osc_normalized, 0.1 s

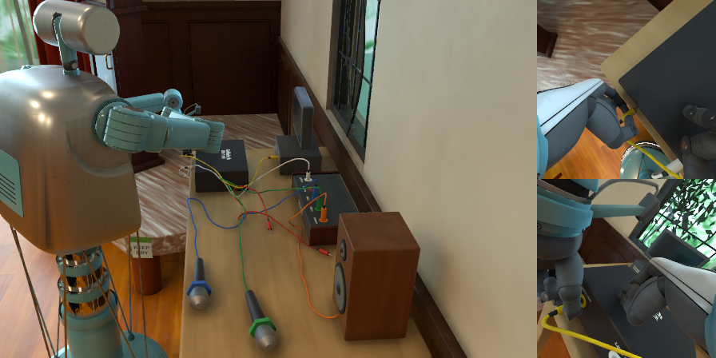R 574 86 92, 31 8 -95, 93 -22 28, 0, tips 21 44 81, 17 49 125, 6 44 74. L 544 161 36, -31 -55 -78, -55 -56 62, 1, tips 19 -35 106, 19 -56 108, 7 -46 63. Base. Camera -547 -1258 862, 65 61 -46, 68 -73 1

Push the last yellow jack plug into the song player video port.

[0.000, 0.000, 0.000, 0.000, 0.000, 0.000, 1.00, 0.000, 0.000, 0.000, 0.000, 0.000, 0.000, 0.000, 0.000, 0.000, 0.000, 0.000, 0.000, 0.000, 0.000, 0.000, 1.00, 0.000, -0.006, 0.000, -0.001, 0.006, -0.002, 0.000, 0.000, 0.000, 0.000, 0.000, 0.000]
